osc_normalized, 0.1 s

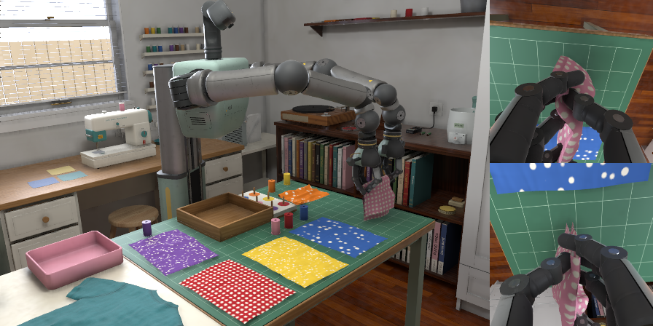R 621 -32 124, 2 4 -100, -90 43 0, 0, tips 0 -6 141, 23 -5 144, 0 12 145, -23 4 144. L 683 84 125, -2 -6 -100, 90 -43 1, 0, tips 0 -1 142, 23 4 144, 0 -18 146, -23 4 144. Base. Camera 796 -1494 624, -37 89 -27, 92 38 -4

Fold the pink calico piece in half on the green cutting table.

[-0.025, 0.006, -0.031, 0.000, 0.000, 0.000, 1.00, 0.000, 0.000, 0.000, 0.000, 0.000, 0.000, 0.000, 0.000, 0.000, 0.000, 0.000, 0.000, -0.024, 0.010, -0.026, 0.000, 0.000, 0.000, 1.00, 0.000, 0.000, 0.000, 0.000, 0.000, 0.000, 0.000, 0.000, 0.000, 0.000, 0.000, 0.000, 0.000, 0.000, 0.000]
